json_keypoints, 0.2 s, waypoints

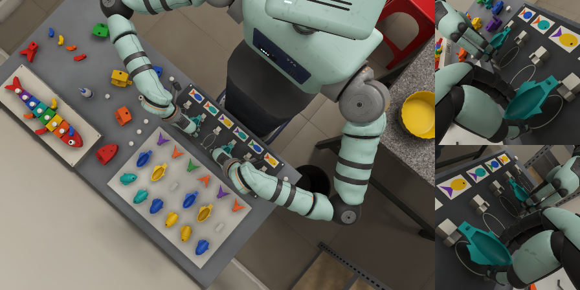R 400 -94 859, 0 1 -100, 0 100 1, 23, tips 13 20 104, 20 57 106, 5 53 105. L 405 51 857, 0 0 -100, -6 100 0, 22, tips 14 -20 105, 21 -57 106, 6 -54 105. Base. Camera 450 72 1838, -7 -6 -100, -66 75 0
{"right": {"points": [400.0, -94.8, 978.5, 400.4, -115.5, 858.4, 400.5, -72.8, 858.6], "thumb": [12.7, 20.0, 104.3], "index": [20.4, 57.2, 105.6], "middle": [4.9, 53.5, 105.1]}, "left": {"points": [404.8, 50.3, 976.6, 403.3, 72.0, 856.7, 405.8, 29.6, 856.5], "thumb": [13.5, -20.4, 104.6], "index": [20.7, -57.0, 105.7], "middle": [5.8, -53.9, 105.3]}, "base": [0.0, 0.0, 0.000]}

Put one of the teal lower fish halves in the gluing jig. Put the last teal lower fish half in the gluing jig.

{"right": {"points": [406.3, -95.4, 971.0, 401.3, -107.5, 851.0, 401.8, -79.7, 851.3], "thumb": [13.6, 34.0, 100.5], "index": [19.3, 49.4, 103.6], "middle": [5.3, 47.1, 103.1]}, "left": {"points": [405.7, 50.2, 971.2, 402.9, 64.6, 851.3, 404.8, 36.9, 851.2], "thumb": [15.3, -35.4, 100.6], "index": [19.4, -48.3, 103.6], "middle": [5.4, -47.5, 103.0]}, "base": [-0.1, -0.1, 0.000]}
